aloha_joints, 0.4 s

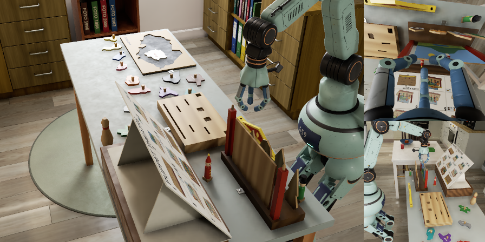R joints -19 10 93 -3 70 -46, 436 142 1135, 0 -1 -100, 41 91 -1, 28, tips 0 -26 146, 17 10 145, -17 10 145. Torso joints 278. Base. Camera 1045 1132 1878, -29 -76 -58, -94 35 1
[-0.330, 0.169, 1.627, -0.056, 1.223, -0.801, 0.19, 0.000, -0.026, 0.146, 0.017, 0.010, 0.145, -0.017, 0.010, 0.145, 0.278, 0.000, 0.000, 0.000]

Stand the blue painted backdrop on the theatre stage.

[-0.458, 0.303, 1.457, -0.063, 1.261, -0.592, 0.22, 0.000, -0.025, 0.147, 0.021, 0.012, 0.147, -0.021, 0.012, 0.147, 0.278, 0.000, 0.000, 0.000]
